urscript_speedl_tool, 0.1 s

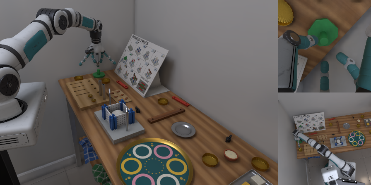R -265 497 1285, -2 99 13, -18 -13 97, 49, tips 0 -33 146, 111 -36 131, 20 26 147, -19 26 147, -111 -36 131. Base. Camera 1416, 2 49 87, 100 -3 0

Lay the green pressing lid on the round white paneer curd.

speedl(in_tool([0.008, -0.007, 0.050, 0.00, 0.00, 0.00]), a=5)
rq_move(175)
set_thumb([0.000, 0.000, 0.000])
set_index([0.000, 0.000, 0.000])
set_middle([0.000, 0.000, 0.000])
set_ring([0.000, 0.000, 0.000])
set_little([0.000, 0.000, 0.000])
set_base([0.000, 0.000, 0.00])
